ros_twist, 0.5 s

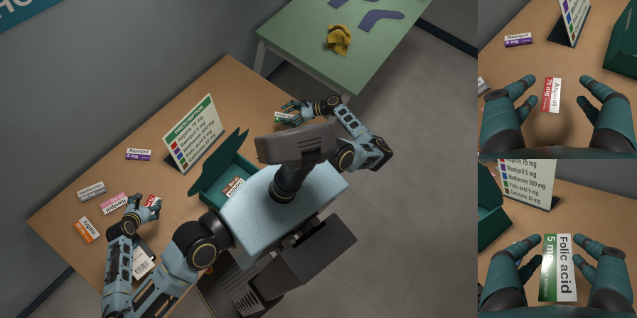R 411 -442 949, 57 60 -56, 73 -69 0, 46, tips 19 -31 131, 19 31 131, -19 32 131, -19 -32 131. L 380 254 933, 46 -56 -69, -77 -64 1, 64, tips 19 40 131, 19 -40 131, -19 -40 131, -19 40 131. Base. Camera -90 333 2105, 33 -36 -88, -58 -81 11

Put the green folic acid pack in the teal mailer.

right_twist: {linear: {x: 0.000, y: -0.002, z: -0.001}, angular: {x: 0.00, y: 0.00, z: 0.00}}
right_gripper: {position: 0.046}
right_thumb: {thumb_x: 0.000, thumb_y: 0.000, thumb_z: 0.000}
right_index: {index_x: 0.000, index_y: 0.000, index_z: 0.000}
right_middle: {middle_x: 0.000, middle_y: 0.000, middle_z: 0.000}
right_ring: {ring_x: 0.000, ring_y: 0.000, ring_z: 0.000}
left_twist: {linear: {x: 0.000, y: -0.002, z: 0.000}, angular: {x: 0.00, y: 0.00, z: 0.00}}
left_gripper: {position: 0.064}
left_thumb: {thumb_x: 0.000, thumb_y: 0.000, thumb_z: 0.000}
left_index: {index_x: 0.000, index_y: 0.000, index_z: 0.000}
left_middle: {middle_x: 0.000, middle_y: 0.000, middle_z: 0.000}
left_ring: {ring_x: 0.000, ring_y: 0.000, ring_z: 0.000}
cmd_vel: {linear: {x: 0.000, y: 0.029}, angular: {z: -0.082}}
